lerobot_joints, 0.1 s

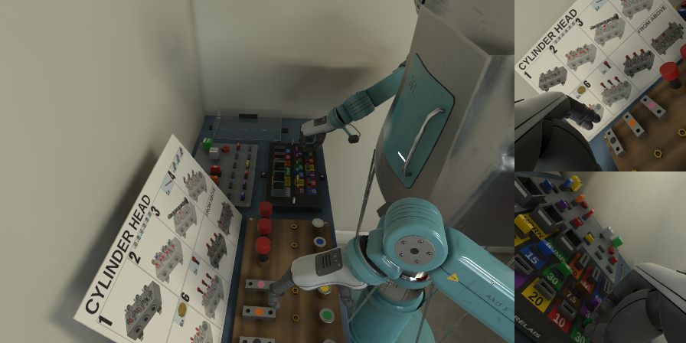R joints -29 42 -22 127 -24 -60 57, 277 -307 37, 10 -21 -97, 99 -8 12, 0, tips 15 39 124, 17 54 125, 6 43 65. L joints -20 28 1 144 15 -82 22, 306 274 147, -3 0 -100, -100 0 3, 96, tips 15 12 123, 21 -106 124, 4 -106 125. Torso joints 417. Base. Camera 374 547 647, 6 -76 -64, -100 -8 0
{"right_j1.pos": -29.0, "right_j2.pos": 42.5, "right_j3.pos": -21.9, "right_j4.pos": 127.2, "right_j5.pos": -23.9, "right_j6.pos": -59.5, "right_j7.pos": 57.4, "right_grip.pos": 0, "right_thumb_x.pos": 15.0, "right_thumb_y.pos": 39.0, "right_thumb_z.pos": 123.6, "right_index_x.pos": 16.8, "right_index_y.pos": 53.7, "right_index_z.pos": 125.5, "right_middle_x.pos": 6.4, "right_middle_y.pos": 43.5, "right_middle_z.pos": 65.3, "left_j1.pos": -20.1, "left_j2.pos": 28.2, "left_j3.pos": 1.3, "left_j4.pos": 143.8, "left_j5.pos": 15.5, "left_j6.pos": -82.4, "left_j7.pos": 21.9, "left_grip.pos": 100, "left_thumb_x.pos": 15.1, "left_thumb_y.pos": 12.0, "left_thumb_z.pos": 123.1, "left_index_x.pos": 21.2, "left_index_y.pos": -105.7, "left_index_z.pos": 124.2, "left_middle_x.pos": 4.1, "left_middle_y.pos": -106.2, "left_middle_z.pos": 125.3, "t1.pos": 416.6, "forward.pos": 0.0, "left.pos": 0.0, "turn_left.pos": 0.0}

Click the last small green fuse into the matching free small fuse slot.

{"right_j1.pos": -29.8, "right_j2.pos": 44.9, "right_j3.pos": -20.7, "right_j4.pos": 127.5, "right_j5.pos": -20.6, "right_j6.pos": -57.1, "right_j7.pos": 59.7, "right_grip.pos": 0, "right_thumb_x.pos": 18.0, "right_thumb_y.pos": 56.3, "right_thumb_z.pos": 116.7, "right_index_x.pos": 20.3, "right_index_y.pos": 33.8, "right_index_z.pos": 116.5, "right_middle_x.pos": 6.4, "right_middle_y.pos": 44.0, "right_middle_z.pos": 63.9, "left_j1.pos": -20.2, "left_j2.pos": 28.3, "left_j3.pos": 1.4, "left_j4.pos": 143.9, "left_j5.pos": 15.5, "left_j6.pos": -82.4, "left_j7.pos": 21.9, "left_grip.pos": 100, "left_thumb_x.pos": 15.1, "left_thumb_y.pos": 12.0, "left_thumb_z.pos": 123.1, "left_index_x.pos": 21.2, "left_index_y.pos": -105.7, "left_index_z.pos": 124.2, "left_middle_x.pos": 4.1, "left_middle_y.pos": -106.2, "left_middle_z.pos": 125.3, "t1.pos": 416.4, "forward.pos": 0.0, "left.pos": 0.1, "turn_left.pos": 0.0}
